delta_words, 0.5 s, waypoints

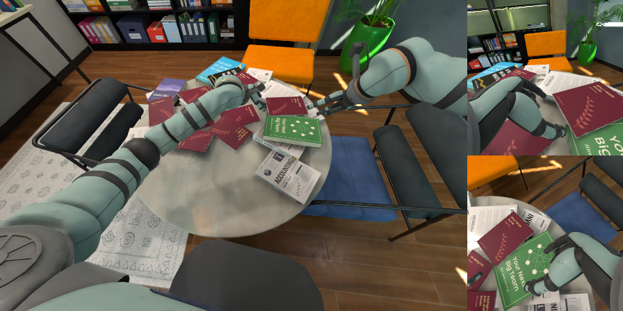R 230 365 373, -73 65 22, 68 67 29, 41, tips 13 3 104, 13 76 105, 5 37 63. L 81 429 492, 62 78 5, 9 0 -100, 41, tips 13 -3 104, 13 -76 105, 5 -36 62. Base. Head 13 46. Camera 1264, -4 86 52, 100 5 0

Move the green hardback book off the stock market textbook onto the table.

R right 27 down 15 away 14 tipnear 15 cw 27 tipleft 13 close 1t500501500i500501500m500501500 L right 0 close 1t500500500i500500500m500500501 B500500500
